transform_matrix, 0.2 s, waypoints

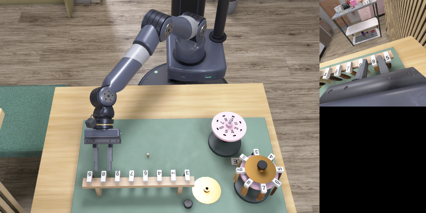R 781 -333 129, 86 0 -52, 0 -100 0, 30. Base. Camera 1304 -160 1144, -60 1 -80, 1 100 0
matrix: 0.518 0.000 0.855 0.781 -0.002 -1.000 0.001 -0.333 0.855 -0.003 -0.518 0.129; gripper: 0.030
base: 0.000 0.000 0.000

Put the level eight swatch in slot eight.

matrix: 0.512 0.000 0.859 0.788 -0.002 -1.000 0.001 -0.333 0.859 -0.003 -0.512 0.125; gripper: 0.025
